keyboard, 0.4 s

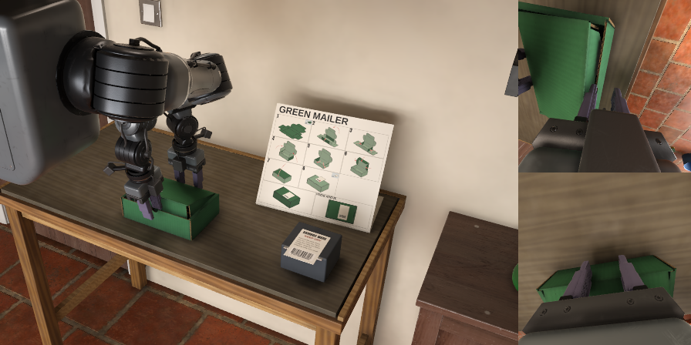R -185 855 1332, 4 100 8, 89 0 -45, 50. L -266 834 1176, 10 98 20, -44 22 -87, 29. Base. Camera 927, 1 52 85, 100 -2 0

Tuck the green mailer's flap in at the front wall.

R> x24 L> f1 s1
